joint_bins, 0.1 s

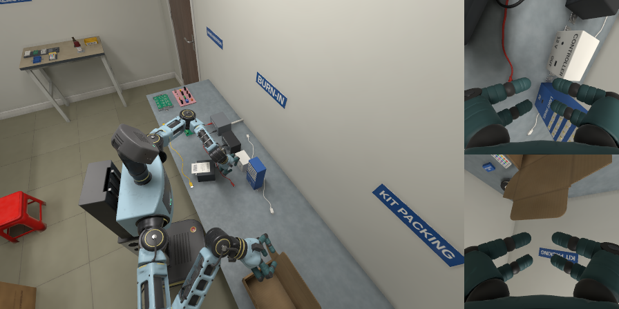R joints 71 92 -38 134 66 -86 -42, 464 -388 393, 77 -28 -58, 24 96 -14, 25, tips 19 -20 109, 19 20 109, -19 20 109, -19 -20 109. L joints 77 54 -88 125 51 -91 -77, 468 203 118, 42 19 -89, 76 46 46, 25, tips 19 21 108, 19 -21 109, -19 -21 109, -19 21 109. Torso joints 686. Base. Camera 281 -506 1146, 16 61 -78, 97 -23 2

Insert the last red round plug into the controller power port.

128 128 128 128 128 128 128 57 128 128 128 128 128 128 128 128 128 128 128 128 124 118 130 109 145 129 115 59 128 128 128 128 128 128 128 128 128 128 128 128 128 128 128 128
